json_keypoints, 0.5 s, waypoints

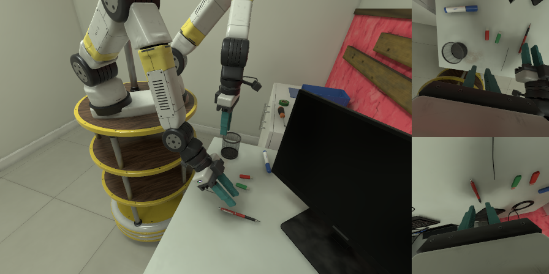R 648 146 73, 53 47 -71, -66 75 0, 30. L 459 220 200, 0 0 -100, 66 -76 0, 24. Camera 938 -121 571, -72 39 -58, 45 89 5
{"right": {"points": [585.2, 89.5, 157.6, 665.0, 127.3, 72.6, 631.9, 164.5, 72.7]}, "left": {"points": [459.3, 219.8, 319.7, 473.6, 203.4, 199.7, 444.8, 236.6, 199.8]}}

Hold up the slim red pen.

{"right": {"points": [603.9, 99.9, 99.0, 683.2, 139.3, 14.3, 649.2, 175.7, 14.0]}, "left": {"points": [459.4, 219.8, 319.7, 473.6, 203.4, 199.6, 444.8, 236.5, 199.7]}}
